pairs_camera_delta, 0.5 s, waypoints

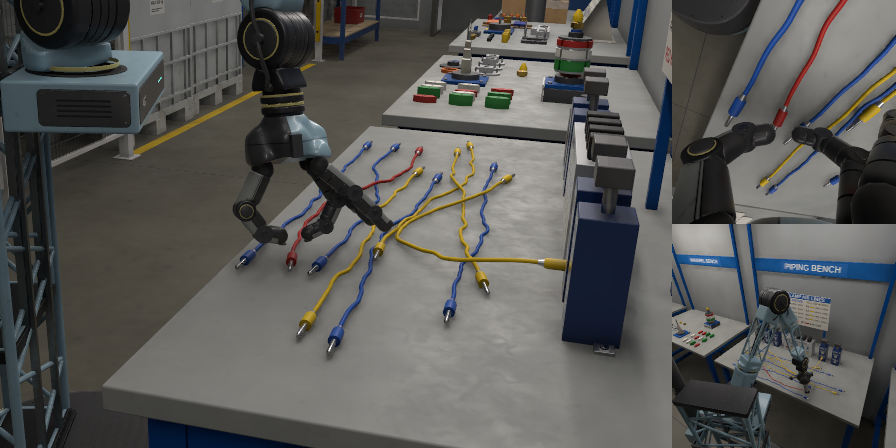R -58 22 1191, 8 98 17, 95 -13 27, 19, tips 0 -23 158, 30 125 157, 0 20 160, -30 124 157. Base. Camera 1293, 4 -94 -33

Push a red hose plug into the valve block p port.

position x=-11 y=+25 z=+16 rotation rx=-0.7 ry=-3.1 rz=-0.9 grip=-1 thumb thumb_x=+0 thumb_y=-1 thumb_z=+1 index index_x=+0 index_y=+1 index_z=+0 middle middle_x=+0 middle_y=+1 middle_z=+0 | base forward=+0 left=+0 turn_left=+0.0
